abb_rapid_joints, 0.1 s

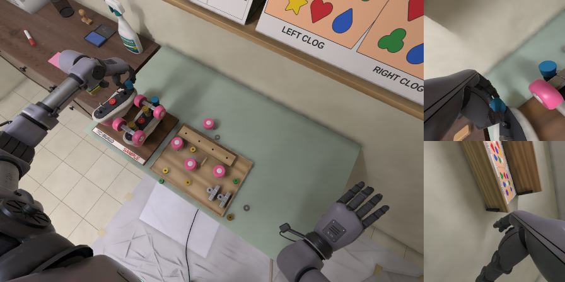R joints -26 0 136 123 21 -151, 444 -255 299, 75 -49 -44, 58 16 80, 96, tips 15 -12 123, 26 105 124, 5 106 125, -16 106 122, -40 102 103. L joints -2 56 83 64 -48 -12, 463 603 163, 0 0 -100, -100 6 0, 23, tips 15 -27 124, 22 -66 126, 5 -64 125, -12 -43 56, -28 -40 51. Torso joints 602. Base. Head 33 69. Camera 207 30 869, 30 20 -93, 54 -84 0
T_ROB_R: MoveAbsJ [-26.4,0.4,136.0,123.4,20.9,-151.0], vmax, fine, tool0;
T_ROB_R: g_MoveTo 96.0;
T_ROB_R: Set_thumb [15.0,-12.0,123.1];
T_ROB_R: Set_index [25.9,105.4,124.4];
T_ROB_R: Set_middle [5.0,106.2,125.3];
T_ROB_R: Set_ring [-16.1,106.2,121.7];
T_ROB_R: Set_little [-39.7,102.0,103.2];
T_ROB_L: MoveAbsJ [-1.9,56.3,83.5,64.3,-47.8,-12.3], vmax, fine, tool0;
T_ROB_L: g_MoveTo 23.5;
T_ROB_L: Set_thumb [15.1,-26.5,124.3];
T_ROB_L: Set_index [22.2,-66.2,125.7];
T_ROB_L: Set_middle [5.0,-63.8,125.1];
T_ROB_L: Set_ring [-11.8,-42.7,55.7];
T_ROB_L: Set_little [-27.7,-39.9,50.6];
Set_torso [601.6];
Set_base [0.0,0.0,0.0];
Set_head [32.9,68.8];

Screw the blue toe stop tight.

T_ROB_R: MoveAbsJ [-26.4,0.5,136.0,123.4,21.0,-151.0], vmax, fine, tool0;
T_ROB_R: Set_ring [-16.1,106.2,121.8];
T_ROB_L: MoveAbsJ [-3.6,55.2,86.1,55.0,-47.0,1.2], vmax, fine, tool0;
T_ROB_L: g_MoveTo 24.5;
T_ROB_L: Set_thumb [15.2,-25.8,124.3];
T_ROB_L: Set_index [22.2,-67.0,125.7];
T_ROB_L: Set_middle [5.0,-64.6,125.0];
T_ROB_L: Set_ring [-11.7,-42.8,55.7];
T_ROB_L: Set_little [-27.3,-39.1,51.0];
Set_base [-0.1,-0.1,0.0];
Set_head [32.8,68.8];
